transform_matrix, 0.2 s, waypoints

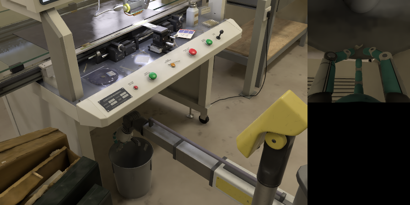R 701 620 277, 27 35 -90, -42 88 21, 26, tips 0 -21 146, 18 10 147, -18 10 147. Camera -555 480 1432, 82 -4 -58, -6 -100 -3
matrix: -0.865 -0.420 0.273 0.701 -0.319 0.882 0.347 0.620 -0.387 0.213 -0.897 0.277; gripper: 0.026; thumb: 0.000 -0.021 0.146; index: 0.018 0.010 0.147; middle: -0.018 0.010 0.147

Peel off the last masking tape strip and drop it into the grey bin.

matrix: -0.865 -0.420 0.273 0.704 -0.319 0.882 0.347 0.624 -0.387 0.213 -0.897 0.278; thumb: 0.000 -0.020 0.147; index: 0.019 0.011 0.147
